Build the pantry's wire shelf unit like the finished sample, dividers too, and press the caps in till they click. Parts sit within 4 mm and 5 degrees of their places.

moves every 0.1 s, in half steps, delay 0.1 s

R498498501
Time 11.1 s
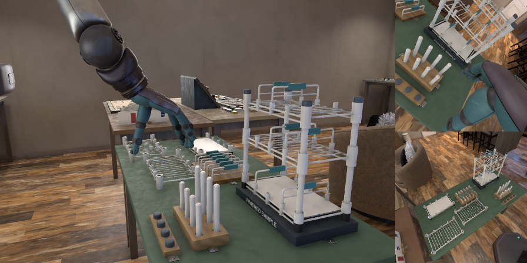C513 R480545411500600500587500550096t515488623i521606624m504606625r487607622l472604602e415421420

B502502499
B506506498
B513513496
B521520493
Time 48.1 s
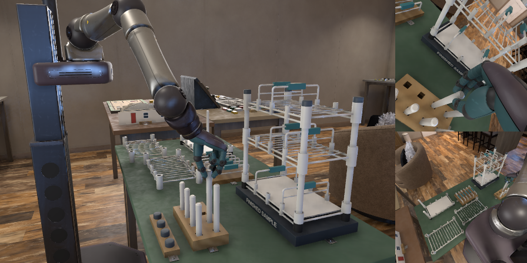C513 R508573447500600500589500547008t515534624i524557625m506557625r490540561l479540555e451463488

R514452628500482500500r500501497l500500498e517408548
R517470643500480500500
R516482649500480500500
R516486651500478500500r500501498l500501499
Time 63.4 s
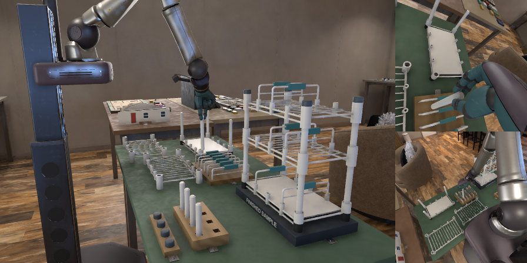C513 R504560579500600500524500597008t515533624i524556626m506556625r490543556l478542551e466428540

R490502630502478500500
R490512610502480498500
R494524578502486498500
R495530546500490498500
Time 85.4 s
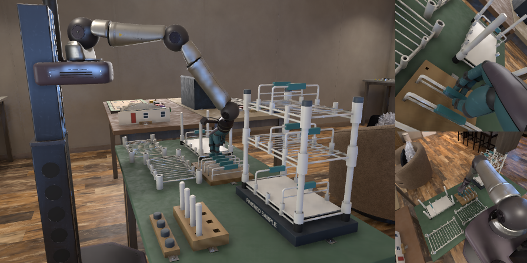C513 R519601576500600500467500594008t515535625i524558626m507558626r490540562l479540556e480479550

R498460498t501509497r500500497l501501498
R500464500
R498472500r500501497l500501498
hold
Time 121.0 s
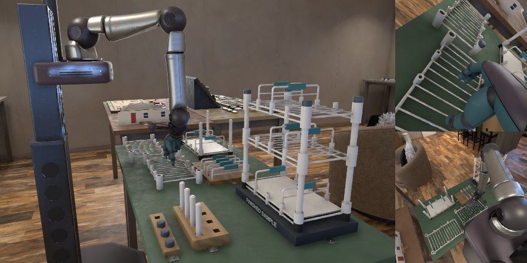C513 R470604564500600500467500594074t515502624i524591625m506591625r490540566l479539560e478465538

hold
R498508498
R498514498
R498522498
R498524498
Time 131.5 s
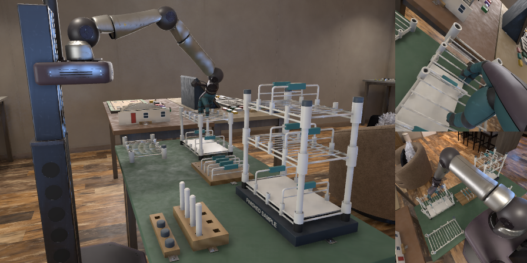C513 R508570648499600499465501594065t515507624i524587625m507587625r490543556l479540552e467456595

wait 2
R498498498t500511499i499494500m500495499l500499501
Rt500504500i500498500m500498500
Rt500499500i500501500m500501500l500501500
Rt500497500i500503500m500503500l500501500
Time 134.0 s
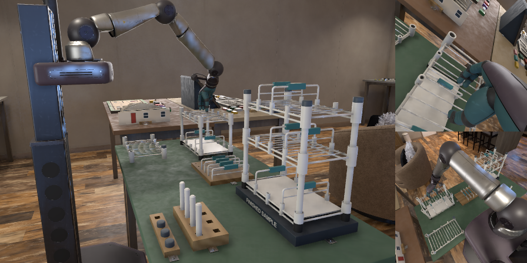C513 R508562647499600499465501594051t515514624i524579625m506580625r490540566l479539559e465449593

R512480411502516500500t500509500i500490500m500489500
R515494383500520500500t500508500i500495500m500495500
R517506365500524500500t500502500i500497500m500497500e520468426
R517512357500526500500t500499500i500499500m500499500e523476418
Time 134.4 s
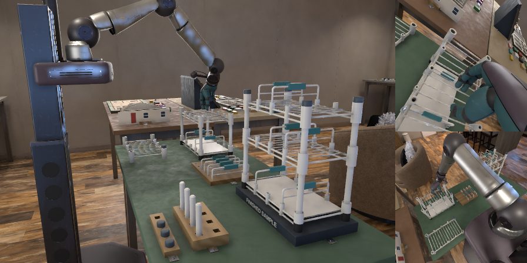C513 R510559634499600499473500596030t515524624i524569625m506569625r490540566l479539560e466443587

R518516353500528500500t501503499i500496499m500497499r500500499l500500499e524480412
R516516353500530500500t501500500i500499500m500499500r499500500l500501500
R516516353500530500500t501505499i500498499m500498499r500500499
R516516353500532500500t501508498i499497499m500496499r500500497l500500498
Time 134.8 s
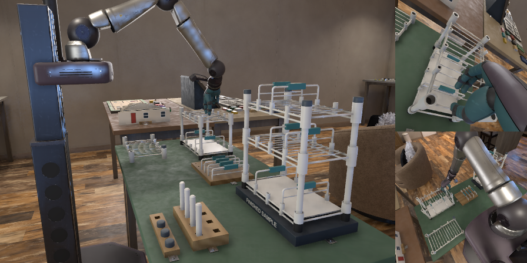C513 R513562611499600500488500599027t515525624i524567625m506567625r490540566l479539559e470439574

R516518353500534500500t500500501i500502500m500501500r500500501l500499500
R512518350500534500500t499497501r500500501e509498413
R508518352500536500500m500503501e508500410
R502516351500536500500e504502408
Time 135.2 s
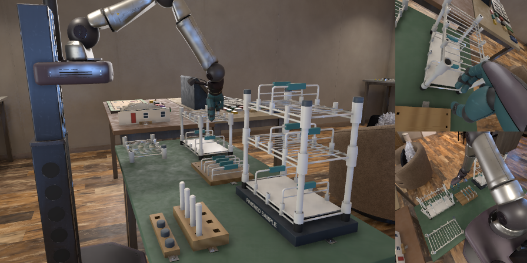C513 R516564588499600500507500600026t515527624i523568625m506567625r490540566l478539559e472438561

R498518353500536500500e501504412
R494518352500536500500e497504413
R490518354500536500500e495506413
R486518354498536500500e491506413
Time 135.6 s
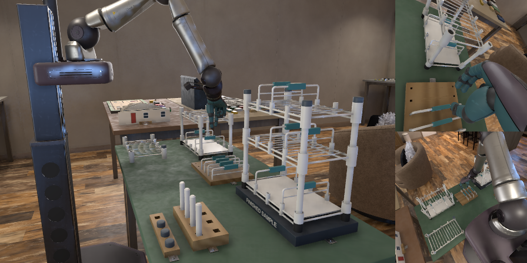C513 R516567565499600500526500596027t515526624i524568625m506568625r490540566l478539559e472438547

R481518355498538500500e487506414
R475518355498538498500
R471516356500538498500
R467516356500536498500
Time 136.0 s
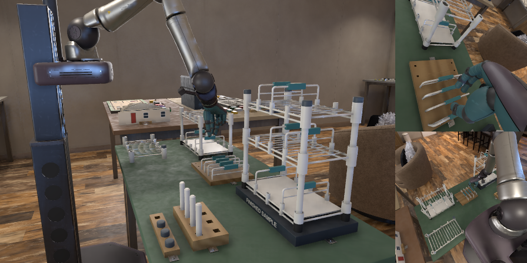C513 R513570542499600500546500589027t515526624i524568625m506568625r490540566l478539559e470439533

R463516359500536500500
R459518359500536500500
R455518360500534500500
R450518362500534500500e468520420
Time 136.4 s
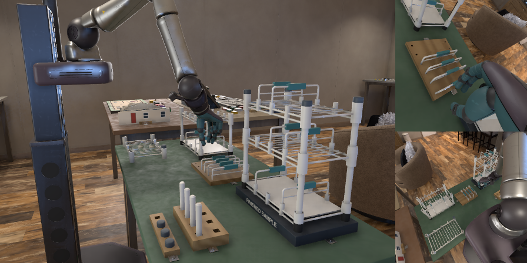C513 R508573519500600500562500578027t515526624i524568625m506568625r490540566l478539559e467441520

R450516364500532500500e466522422
R448518364498532500500
R448518364498530500500
R446516363498530500500
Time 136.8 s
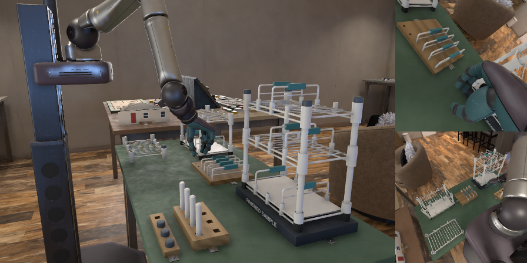C513 R500576498500600501575500566027t515526624i524568625m506568625r490540566l478539559e462444508

R446518365500528500500
R446520365500528500500
R453532380500524500500
R462548405498520500500e470558446
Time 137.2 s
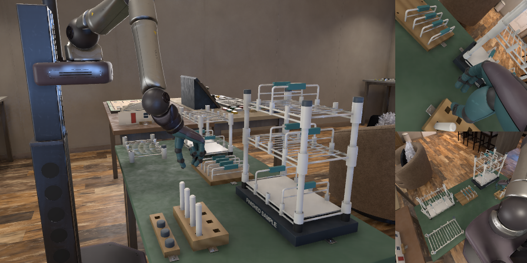C513 R492579476500600501585500553027t515526624i524568625m506568625r490540566l478539559e457450498

R474558439498514498500
R485556468
R493544487
hold
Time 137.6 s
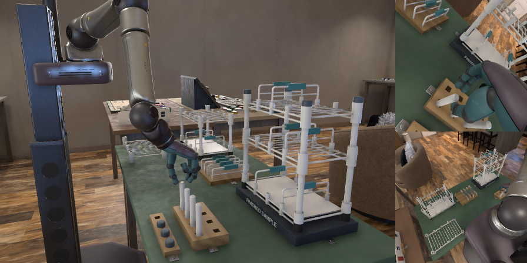C513 R488588466500600500588500547027t515526624i524568625m506568625r490540566l478539559e453459490

R498510500500500500500
R498502502
hold
hold
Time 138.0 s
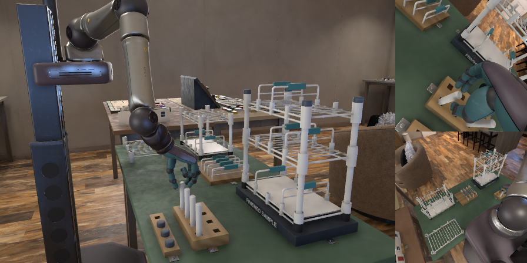C513 R488590465500600500589500546027t515526624i524568625m506568625r490540566l478539559e452462489

hold
hold
R498498504
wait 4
R498502504t500505500i500497500m500495500
R498504504
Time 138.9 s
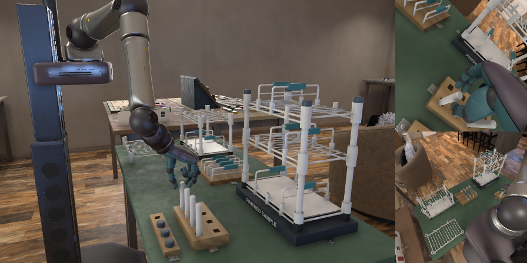C513 R488590466500600500589500547027t515526624i524568625m506568625r490540566l478539559e453462489

R498506504i500496500m500495500
Rt500504500i500496500m500495500
R498504502i500496500m500495500
Rt500503500i500496500m500495500
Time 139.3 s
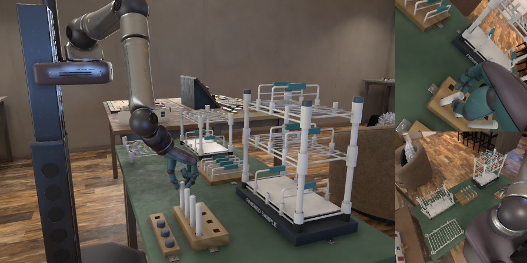C513 R488591466500600500589500547016t515531624i524564625m506561625r490540566l478539559e453463489

R498502502t500504500i500496500m500495500
Rt500502500i500496500m500497500
Rt500499500i500498500m500500499
Rt500505498m500497498
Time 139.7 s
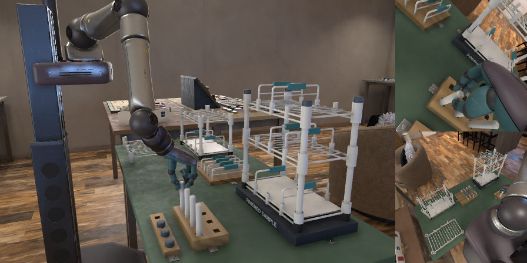C513 R488592466500600500589500546010t515533625i524559625m507557626r490540566l478539559e453463489

R498486502t501510497i499498499m499496498r500500498l501501498
R498466502t501511497i499497499m499495499r500500497
R501436508500498500500r500500497l501501497
R504416519500496500500i499495498r500500497
